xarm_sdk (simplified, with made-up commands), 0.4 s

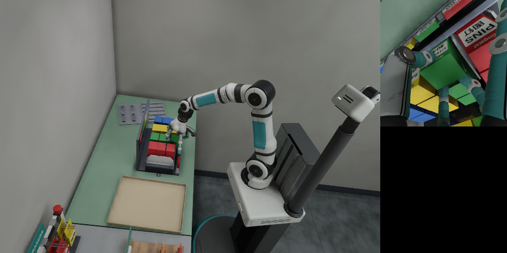R 420 -333 152, 19 -4 -98, 96 -21 19, 50, tips 0 -33 147, 106 -34 136, 19 27 147, -19 26 147, -104 -33 137. Base. Camera 654 774 1228, -21 -73 -65, -98 16 13
arm.set_servo_cartesian([419.8, -332.8, 152.1, 169.1, 0.0, 77.8])
arm.set_gripper_position(267)
arm.move_thumb(0.0, -32.7, 147.3)
arm.move_index(105.6, -34.4, 135.7)
arm.move_middle(19.2, 27.0, 146.5)
arm.move_ring(-19.0, 26.5, 146.9)
arm.move_little(-103.8, -33.4, 136.5)
base.move(0.0, 0.0, 0.0)

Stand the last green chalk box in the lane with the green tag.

arm.set_servo_cartesian([419.3, -333.4, 152.7, 168.2, 0.1, 77.8])
arm.set_gripper_position(307)
arm.move_thumb(0.0, -36.9, 147.1)
arm.move_index(104.0, -34.3, 136.9)
arm.move_middle(21.6, 29.1, 146.5)
arm.move_ring(-21.0, 28.7, 146.9)
arm.move_little(-103.9, -33.3, 136.4)
